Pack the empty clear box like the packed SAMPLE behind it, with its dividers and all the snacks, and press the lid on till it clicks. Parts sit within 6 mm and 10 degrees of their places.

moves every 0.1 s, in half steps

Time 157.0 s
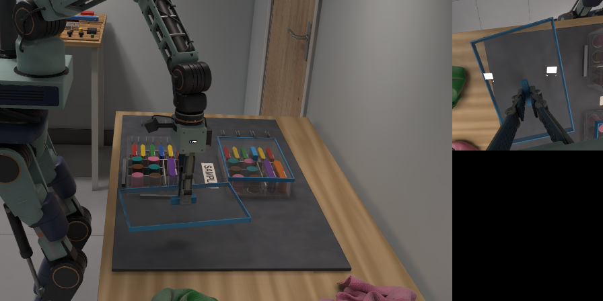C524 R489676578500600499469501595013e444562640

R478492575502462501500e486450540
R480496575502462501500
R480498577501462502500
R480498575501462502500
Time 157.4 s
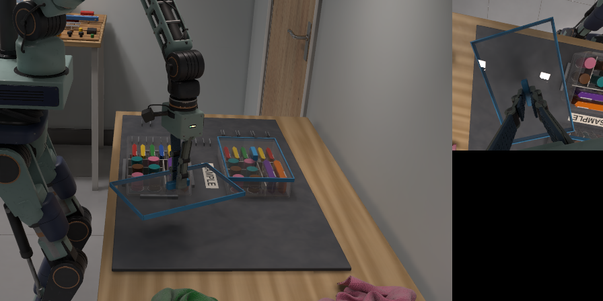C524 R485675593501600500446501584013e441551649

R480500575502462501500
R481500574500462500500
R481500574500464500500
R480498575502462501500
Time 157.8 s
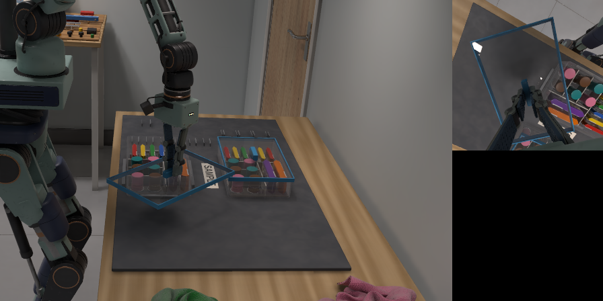C524 R480676612501600499421501562013e436543655

R481498574501462502500
R481500574501464502500
R480500575502464501500
R480498575502462501500
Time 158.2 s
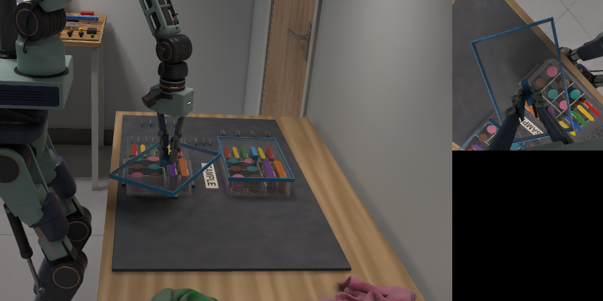C524 R476676628500600500407500537013e431537661

R478500575500462500500
R479502573500464500500
R480502575502462501500
R481504574501462502500
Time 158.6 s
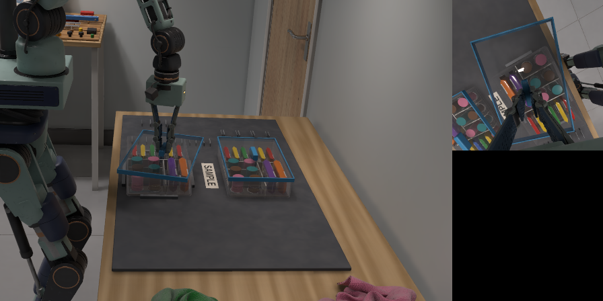C524 R472676643500600499401500512013e427533667

R483510568502466501500
R484514562502470501500
R490510535500482500500
R497504512
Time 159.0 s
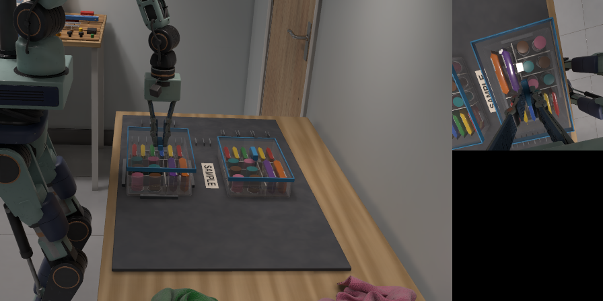C524 R468678657500600500401500487013e427532671

R500500500502500501500
hold
hold
R496502501
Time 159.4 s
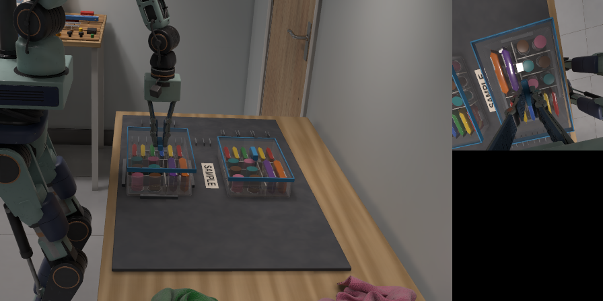C524 R468678657500600500401500486013e427532670

R493506502499500498500
R491506504498500493500
R492506506496500491500
R494508505
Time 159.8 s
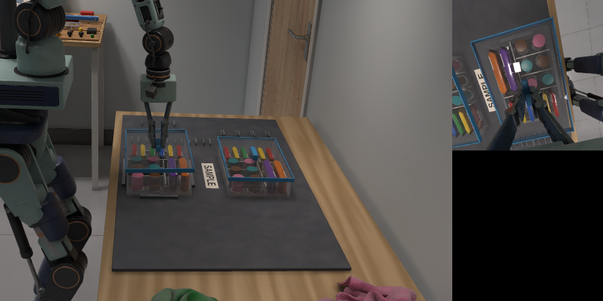C524 R466680658503600499401503487013e426531671

R500510500498500499500
R505508497
R508504494
R504504495
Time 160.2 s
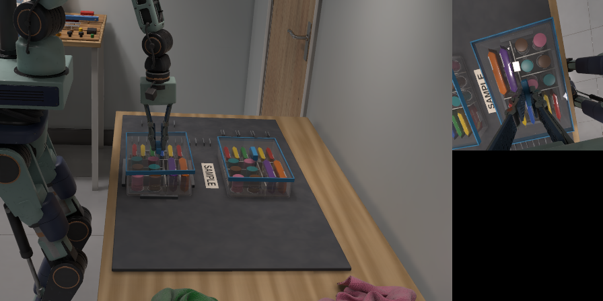C524 R466682658504600498401504486013e428532671

R503508497501500502500
R502508499501500502500
R500508500501500502500
R500506500499500502500
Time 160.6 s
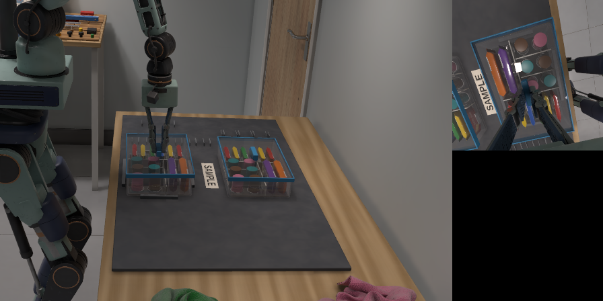C524 R467683657502600500401502487013e429534669

R499506502499500502500
R499504502
hold
hold
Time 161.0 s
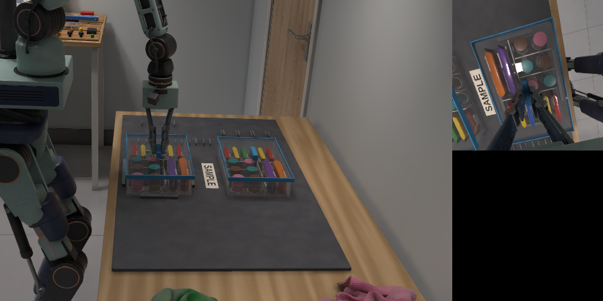C524 R467684658501600500401501487013e430535669

hold
R500506500
R500512500
R500520500
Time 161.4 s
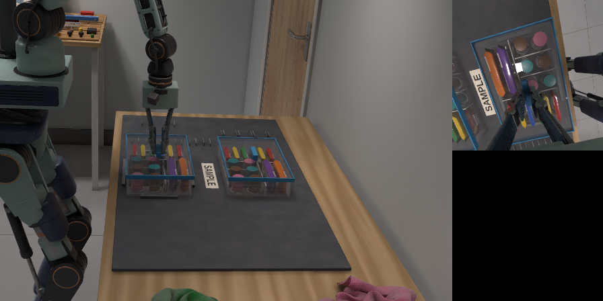C524 R467684657501600500401501487013e431535669

R500526500
R500526500
hold
hold
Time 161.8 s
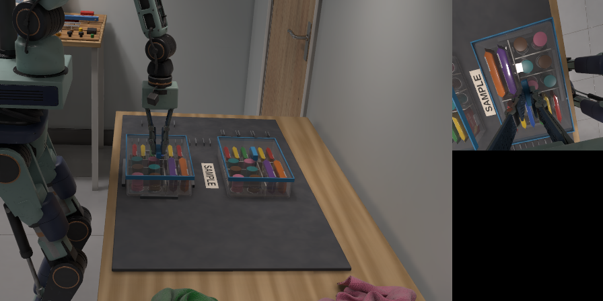C524 R467684657501600499401501487013e431535669

hold
R500518500e514510502
R500510500e507504504
R500502500e501500502
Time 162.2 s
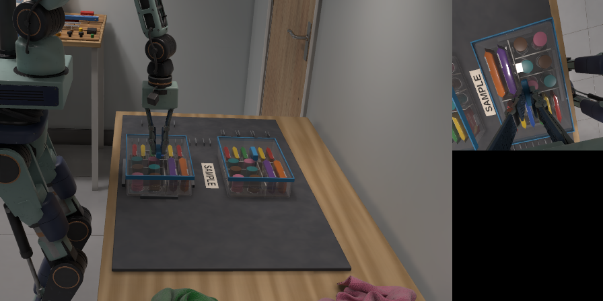C524 R467684657501600499401501487013e431535670

R500496500e498498501
Re498498499
hold
hold
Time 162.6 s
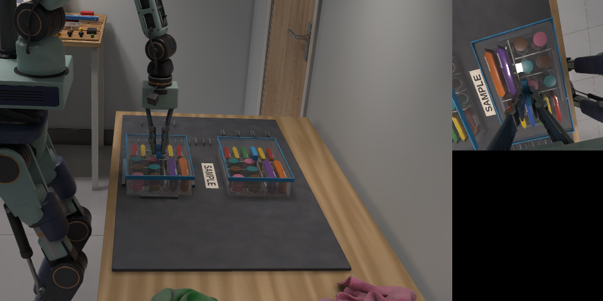C524 R467684657501600499401501487013e431535670

R500498500502500501513
R500496500502500501521
R500482500
R500464500500500500532
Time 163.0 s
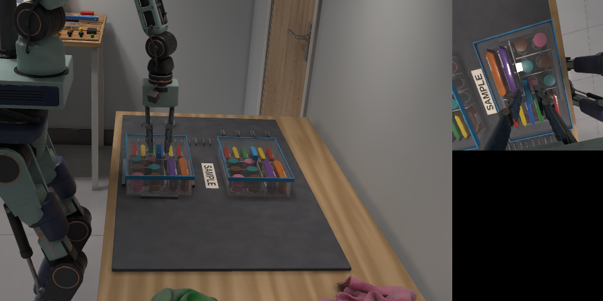C524 R467681657501600500401501487039e429534670

R499436502
R499412502500500500524
R498402499
R501402498499500502522
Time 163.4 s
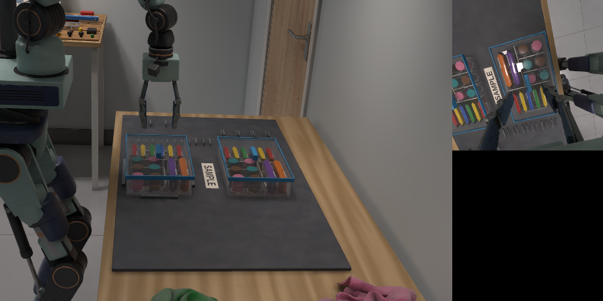C524 R467662657502600500401502487073e415525674

R500420500
R500444500
R500472500
hold
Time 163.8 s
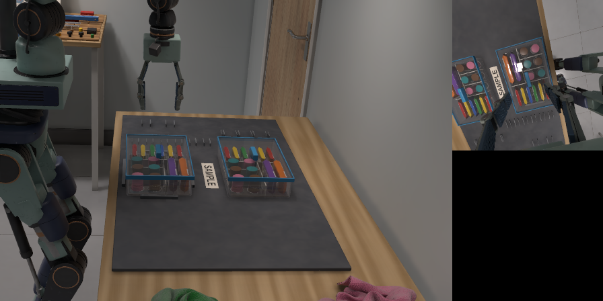C524 R467652658501600499401501487080e405521677

hold
hold
R500500500
hold
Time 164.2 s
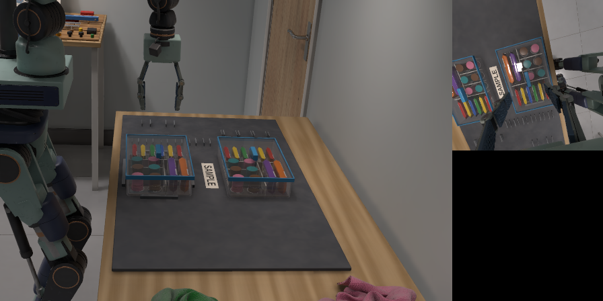C524 R467652658501600499401501487080e405521677

hold
hold
hold
hold
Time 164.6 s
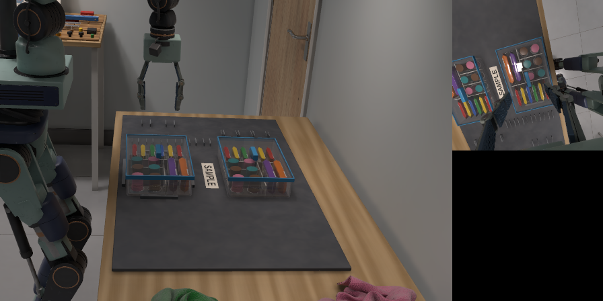C524 R467652658501600499401501487080e405521677

done
